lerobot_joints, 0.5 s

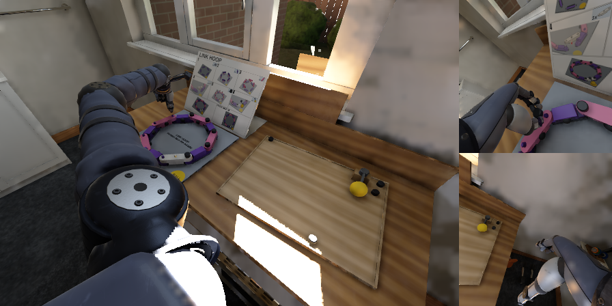R joints 111 36 -80 112 79 -96 74, 500 -97 1061, 0 0 -100, 100 0 0, 96, tips 15 -12 123, 21 106 124, 4 106 125, -13 107 122, -28 104 102. L joints 70 91 -84 47 75 -50 43, 320 886 822, 0 0 -100, -22 -98 0, 13, tips 14 -31 124, 24 -58 126, 6 -60 125, -10 -43 56, -22 -42 51. Torso joints 568. Head 56 43. Camera 96 69 1285, 41 60 -68, 83 -56 0
{"right_j1.pos": 111.3, "right_j2.pos": 36.1, "right_j3.pos": -79.7, "right_j4.pos": 111.8, "right_j5.pos": 78.6, "right_j6.pos": -95.5, "right_j7.pos": 74.0, "right_grip.pos": 100, "right_thumb_x.pos": 14.9, "right_thumb_y.pos": -12.0, "right_thumb_z.pos": 123.1, "right_index_x.pos": 21.1, "right_index_y.pos": 105.6, "right_index_z.pos": 124.2, "right_middle_x.pos": 3.9, "right_middle_y.pos": 106.3, "right_middle_z.pos": 125.3, "right_ring_x.pos": -12.5, "right_ring_y.pos": 106.7, "right_ring_z.pos": 121.6, "right_little_x.pos": -28.1, "right_little_y.pos": 104.4, "right_little_z.pos": 102.2, "left_j1.pos": 69.8, "left_j2.pos": 91.4, "left_j3.pos": -83.9, "left_j4.pos": 46.9, "left_j5.pos": 75.2, "left_j6.pos": -50.2, "left_j7.pos": 43.1, "left_grip.pos": 13, "left_thumb_x.pos": 14.3, "left_thumb_y.pos": -31.2, "left_thumb_z.pos": 124.5, "left_index_x.pos": 24.1, "left_index_y.pos": -58.0, "left_index_z.pos": 125.7, "left_middle_x.pos": 6.5, "left_middle_y.pos": -60.2, "left_middle_z.pos": 125.4, "left_ring_x.pos": -9.9, "left_ring_y.pos": -43.0, "left_ring_z.pos": 55.6, "left_little_x.pos": -21.8, "left_little_y.pos": -41.7, "left_little_z.pos": 51.0, "t1.pos": 568.5, "pan.pos": 55.8, "tilt.pos": 43.2}

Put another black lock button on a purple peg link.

{"right_j1.pos": 111.3, "right_j2.pos": 36.1, "right_j3.pos": -79.7, "right_j4.pos": 111.8, "right_j5.pos": 78.6, "right_j6.pos": -95.5, "right_j7.pos": 74.0, "right_grip.pos": 100, "right_thumb_x.pos": 14.9, "right_thumb_y.pos": -12.0, "right_thumb_z.pos": 123.1, "right_index_x.pos": 21.1, "right_index_y.pos": 105.6, "right_index_z.pos": 124.3, "right_middle_x.pos": 3.9, "right_middle_y.pos": 106.3, "right_middle_z.pos": 125.3, "right_ring_x.pos": -12.6, "right_ring_y.pos": 106.7, "right_ring_z.pos": 121.6, "right_little_x.pos": -28.2, "right_little_y.pos": 104.3, "right_little_z.pos": 102.2, "left_j1.pos": 66.7, "left_j2.pos": 89.9, "left_j3.pos": -86.5, "left_j4.pos": 45.2, "left_j5.pos": 78.9, "left_j6.pos": -46.0, "left_j7.pos": 44.0, "left_grip.pos": 0, "left_thumb_x.pos": 15.5, "left_thumb_y.pos": -42.4, "left_thumb_z.pos": 121.5, "left_index_x.pos": 22.8, "left_index_y.pos": -51.4, "left_index_z.pos": 123.0, "left_middle_x.pos": 6.4, "left_middle_y.pos": -55.5, "left_middle_z.pos": 123.6, "left_ring_x.pos": -10.0, "left_ring_y.pos": -43.2, "left_ring_z.pos": 55.2, "left_little_x.pos": -21.2, "left_little_y.pos": -40.8, "left_little_z.pos": 51.7, "t1.pos": 568.5, "pan.pos": 55.6, "tilt.pos": 43.3}
